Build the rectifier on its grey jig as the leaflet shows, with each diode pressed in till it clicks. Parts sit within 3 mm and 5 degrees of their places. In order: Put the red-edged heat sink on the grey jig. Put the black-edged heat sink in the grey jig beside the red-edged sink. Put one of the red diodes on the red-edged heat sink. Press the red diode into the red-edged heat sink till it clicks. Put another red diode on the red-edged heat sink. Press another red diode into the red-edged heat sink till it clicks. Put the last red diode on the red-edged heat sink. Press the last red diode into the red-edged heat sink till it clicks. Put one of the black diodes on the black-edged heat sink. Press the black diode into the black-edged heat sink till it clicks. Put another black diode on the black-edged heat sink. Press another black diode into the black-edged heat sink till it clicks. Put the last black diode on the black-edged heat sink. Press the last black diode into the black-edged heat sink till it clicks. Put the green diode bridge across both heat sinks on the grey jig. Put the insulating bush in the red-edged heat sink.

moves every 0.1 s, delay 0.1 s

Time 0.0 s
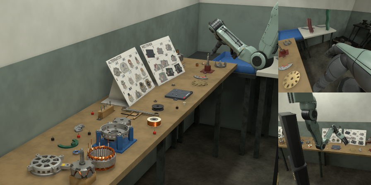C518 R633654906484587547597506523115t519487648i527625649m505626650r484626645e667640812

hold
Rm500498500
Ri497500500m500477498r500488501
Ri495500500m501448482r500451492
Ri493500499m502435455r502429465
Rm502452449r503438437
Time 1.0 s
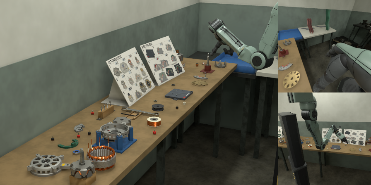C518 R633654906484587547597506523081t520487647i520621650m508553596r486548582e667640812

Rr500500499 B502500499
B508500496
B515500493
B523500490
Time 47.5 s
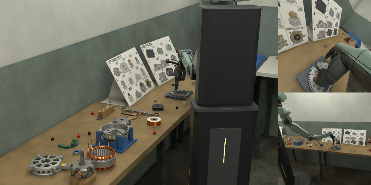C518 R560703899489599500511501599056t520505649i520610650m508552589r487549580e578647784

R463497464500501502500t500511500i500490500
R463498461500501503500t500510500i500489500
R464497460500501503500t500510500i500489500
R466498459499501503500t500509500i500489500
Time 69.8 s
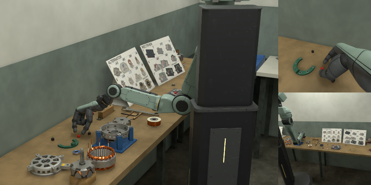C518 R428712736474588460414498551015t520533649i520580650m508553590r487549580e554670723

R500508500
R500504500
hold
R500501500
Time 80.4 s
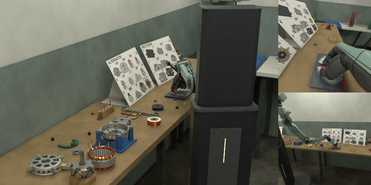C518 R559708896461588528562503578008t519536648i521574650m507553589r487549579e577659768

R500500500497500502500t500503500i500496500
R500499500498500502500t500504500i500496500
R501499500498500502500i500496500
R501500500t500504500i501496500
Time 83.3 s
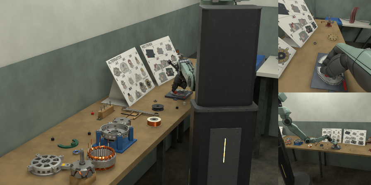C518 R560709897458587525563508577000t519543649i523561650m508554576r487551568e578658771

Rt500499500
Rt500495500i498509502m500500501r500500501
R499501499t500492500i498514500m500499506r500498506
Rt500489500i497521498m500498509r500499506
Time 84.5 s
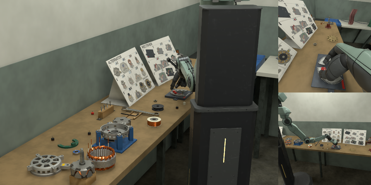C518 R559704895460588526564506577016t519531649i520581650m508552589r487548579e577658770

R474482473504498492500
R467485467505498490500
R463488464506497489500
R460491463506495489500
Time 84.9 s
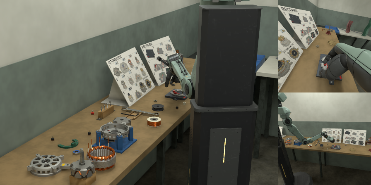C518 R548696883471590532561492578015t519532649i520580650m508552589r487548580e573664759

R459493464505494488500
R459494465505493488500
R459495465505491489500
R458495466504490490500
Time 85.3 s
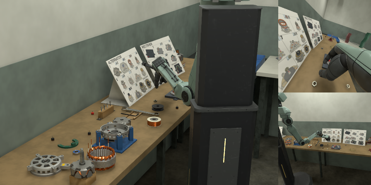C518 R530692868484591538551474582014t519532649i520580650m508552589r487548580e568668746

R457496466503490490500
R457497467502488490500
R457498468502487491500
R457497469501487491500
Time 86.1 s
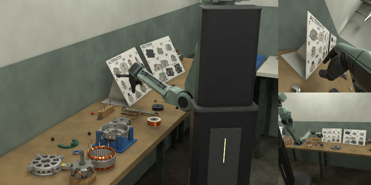C518 R493689839497591540509460591014t519532649i520580650m508552589r487548580e561670735

R455500472496487492500
R455500473495488492500
R454501474494488492500
R453503475493489492500
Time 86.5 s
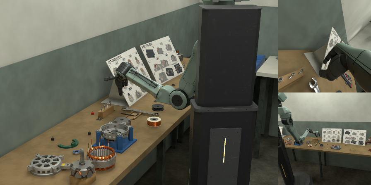C518 R473689826502594535487466593014t519532649i520580650m508552589r487548580e553668735

R454505476492490492500
R454507477492491492500
R454510479492493492500
R458514482491494493500
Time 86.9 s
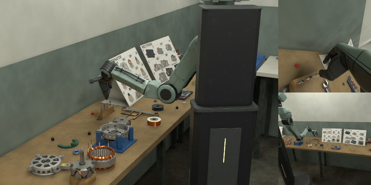C518 R452692815511596525469479593014t519532649i520580650m508552589r487548580e538661737

R464518486492495494500
R474520491493497495500
R484520495495498497500
R492517498496498498500
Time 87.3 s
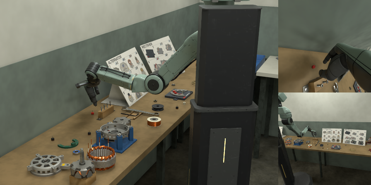C518 R439701809520597515463493593014t519532649i520580650m508552589r487548580e523650741

R497513500497499499500
R499507501
R500504500
R500501500500500500500
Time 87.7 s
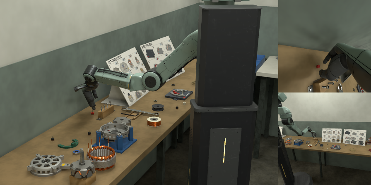C518 R437706809521597512461497592014t519532649i520580650m508552589r487548580e520647742

hold
R500500500
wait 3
R501500500
hold
R501499500
hold
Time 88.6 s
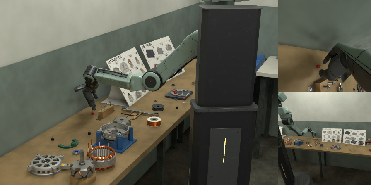C518 R437706809521597512461497592014t519532649i520580650m508552589r487548580e520647742

hold
R500504503
R500509507
R500513509499500500500
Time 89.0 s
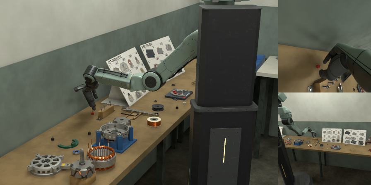C518 R437706809521597512461497592014t519532649i520580650m508552589r487548580e520647742

R499516509
R500515505
R501512501
R500508500
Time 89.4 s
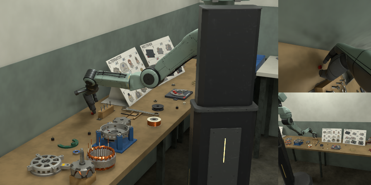C518 R437713813521597511461498592014t519532649i520580650m508552589r487548580e518644745

R500504500
R500502500
hold
hold
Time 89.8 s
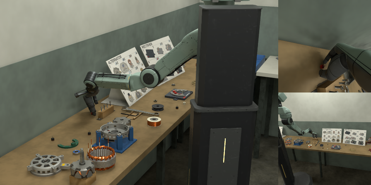C518 R437715813521597511461498592014t519532649i520580650m508552589r487548580e518644745

Rt500501500
Rt500504500i500497500
hold
Rt500505500i500496500
Rt501504500i501496500
Rt501504500
Rt501505500i501496500
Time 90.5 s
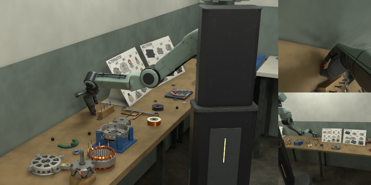C518 R437715813521597511461498592008t519537649i521575650m508552589r487548580e518644745

Ri500496500
Rt501505500
Rt500505500i500496500
Rt500504499i500498499
Rt501507498i501494498m500500497r500500497
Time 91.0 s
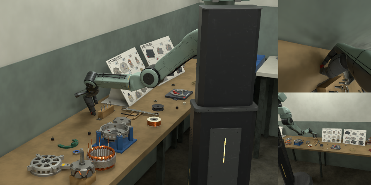C518 R437715813521597511461498592003t519540649i521572650m508552589r487548580e518644745

R500500501t501508497i501493497m500499496r500500496
R500497501t501509497i501492498
R500494500t501508498m500500496r500500497
R501489499501500500500t501505499i501495499m500500496r500500497
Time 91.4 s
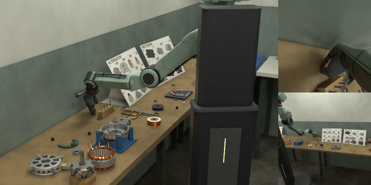C518 R437715813521597511461498592001t519541649i521571650m508551586r487549576e518644745

R502484499503500501500t501503499i501496499m500500496r500500497
R506478498504500501500t501504499m500501497r500501497
R510473498505501502500m500501499
R516470497506502502500t501505499
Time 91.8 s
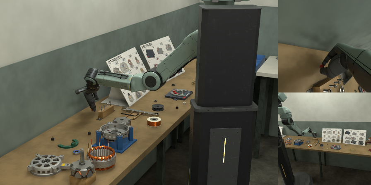C518 R438710813520597514461495592002t519541649i522571650m508551582r487549573e521648743

R522470497507502502500t501506498i500495498m500501500
R528470497508502502500t501507498i501494498m500501499r500501499
R534470498508503502500t501508498i501493498m500501497r500501498
R539471499508505502500m500500497
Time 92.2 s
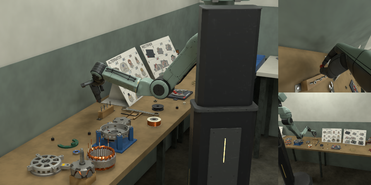C518 R447694812516596525464482592002t519541648i521571650m509553581r487550571e531657737

R543473501508505501500m500500497r500501497
R546475503508506501500i501492498m500500497
R548478506508507501500
R549481508507507500500
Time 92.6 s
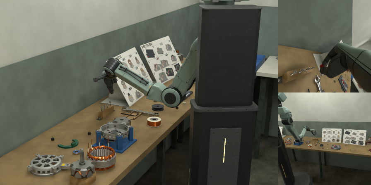C518 R466682812515592535472470591002t519542649i522571650m509553577r487551568e544665732

R549484510506507500500
R549486513505507500500
R549488516505507499500
R548491518504508499500
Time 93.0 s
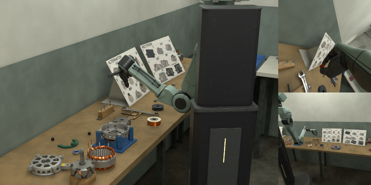C518 R487674817517589542481461590002t519541649i522571650m509554576r487551568e557670729

R548493520503508499500
R548495523502507499500
R547498525500507499500
R545500527499507500500
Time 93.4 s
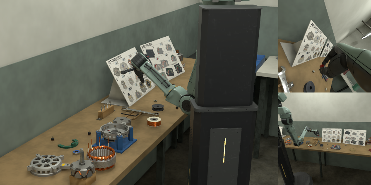C518 R509670825522587544491457590002t519541649i522571650m509554576r487551568e565672728

R544502529499507500500
R542504530498506500500
R541506532497505499500
R540509534496504500500
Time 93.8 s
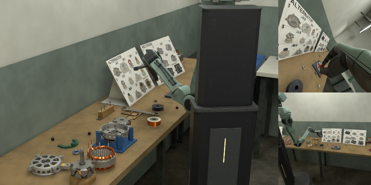C518 R529671838525589539500460592002t519541649i522571650m509554576r487551568e569672731

R537511536495502500500
R535513538495502500500
R533516539494502501500
R530519540493502501500
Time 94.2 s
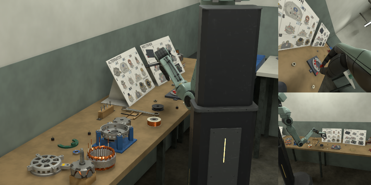C518 R546676853527591530504468595002t519541649i522571650m509554576r487551568e571671739

R527522541492502501500
R524526540492502501500
R521529540492502501500
R517531536491502501500
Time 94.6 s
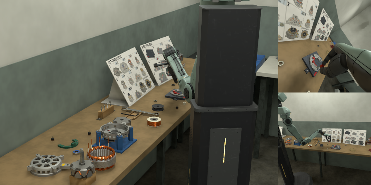C518 R559687870526595517508480598002t519541649i522571650m509554576r487551568e571666754

R512531531492502502500
R507530523494502502500
R503526515495501501500
R501521509496501500500
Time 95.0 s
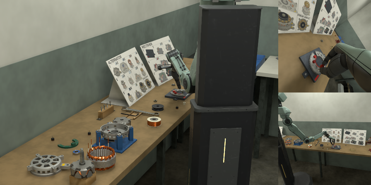C518 R565700884525597503512494599002t519541649i522571650m509554576r487551568e572659768

R500514504
R499509501500500501500
R499505501t501506498i501494498
Rt500504499i500496499m500500502r500500501
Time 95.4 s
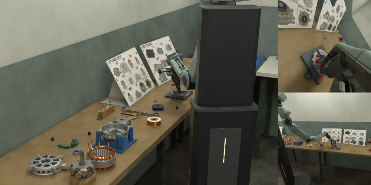C518 R565708886524597499513498599002t519541649i522571650m509554576r487551568e571656772

Rm500500503r500499503
Rt501504499m500499504r500499504
Rm499499504
hold
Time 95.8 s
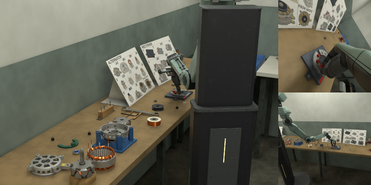C518 R565708886524597499512498599002t519541649i521572650m509553579r487550570e571656772

R500500500498500500500
R500501501496500500500
R501502501494500500500
R501503501494500500500
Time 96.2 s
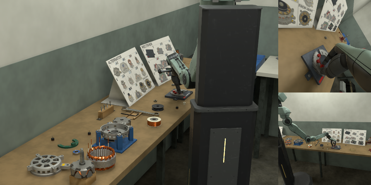C518 R565708886524597497512501599002t519541649i521572650m508552581r487550572e571655774

R501502501496500500500
R501503499
R500502500t500504499m500500501r500499501
R500502500
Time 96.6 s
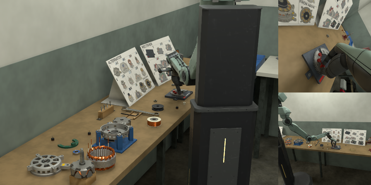C518 R566710886524597490512507599002t519541649i521572650m508552581r487550572e571652777

R500502500
hold
R500501500
hold
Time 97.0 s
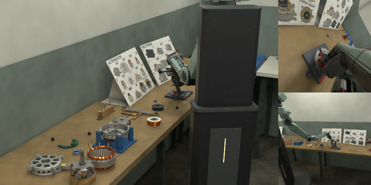C518 R566710886524597491512507599002t519541649i521572650m508552582r487549573e571652777

hold
Rt500502499i500498499
Rt501500500i500499500
Rt500499500i500501500
hold
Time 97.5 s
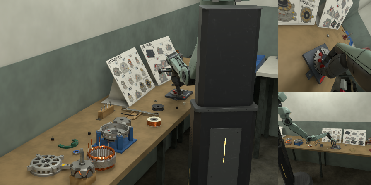C518 R566710886524597491512507599003t519540649i521572650m508552582r487549573e571652777

Rt500499500i500502500
Rt500499500i500502500
Rt500495500i499506500
Rt500494500i499507500m500500503r500499503
